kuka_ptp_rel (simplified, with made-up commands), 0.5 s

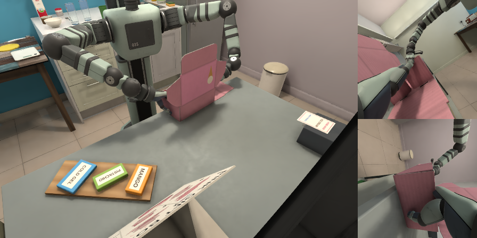R joints 104 37 56 95 7 -22 -133, 535 -42 848, 45 31 -84, -31 93 18, 7, tips 12 27 104, 17 47 105, 4 48 104, -10 48 103. L joints 114 48 13 96 -41 -43 -79, 441 178 831, -11 -55 -83, -31 81 -50, 24, tips 47 -87 62, 22 -119 83, 4 -129 85, -14 -124 79. Torso joints 641. Base. Camera 1153 -326 1379, -68 35 -65, 47 88 -3

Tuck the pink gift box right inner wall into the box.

R: PTP_REL {A1 6.61, A2 -1.81, A3 -0.11, A4 3.95, A5 6.78, A6 4.71, A7 5.74}
R: GRIP(16.1)
R: SET_thumb({thumb_x 0.2, thumb_y -3.8, thumb_z 0.6})
R: SET_index({index_x 0.1, index_y 7.7, index_z 0.1})
R: SET_middle({middle_x -0.2, middle_y 4.5, middle_z 0.6})
R: SET_ring({ring_x 0.0, ring_y 4.9, ring_z 0.0})
L: PTP_REL {A1 0.51, A2 0.07, A3 -0.49, A4 0.69, A5 0.11, A6 0.33, A7 -0.46}
L: GRIP(24.5)
L: SET_thumb({thumb_x -0.4, thumb_y 1.0, thumb_z 0.2})
L: SET_index({index_x 0.2, index_y -2.9, index_z -2.6})
L: SET_ring({ring_x -0.3, ring_y 1.9, ring_z 1.3})
SET_base({forward 0.1, left 0.1, turn_left 0.05})
